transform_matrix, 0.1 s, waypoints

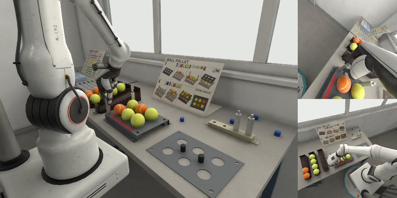R 383 279 108, 0 -1 -100, 11 99 -1, 6, tips 22 47 176, 23 84 178, 9 64 89, -14 60 80, -31 59 72. Base. Camera -85 -450 436, 69 63 -37, 66 -75 -4
matrix: -0.994 0.113 -0.003 0.383 0.113 0.994 -0.007 0.279 0.002 -0.007 -1.000 0.108; gripper: 0.006; thumb: 0.022 0.047 0.176; index: 0.023 0.084 0.178; middle: 0.009 0.064 0.089; ring: -0.014 0.060 0.080; little: -0.031 0.059 0.072
base: 0.000 0.000 0.000

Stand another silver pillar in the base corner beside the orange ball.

matrix: -0.994 0.113 -0.002 0.383 0.113 0.994 -0.007 0.279 0.002 -0.007 -1.000 0.096; gripper: 0.000; thumb: 0.023 0.062 0.172; index: 0.025 0.069 0.172; ring: -0.014 0.061 0.079; little: -0.030 0.059 0.073
base: 0.000 -0.001 0.000
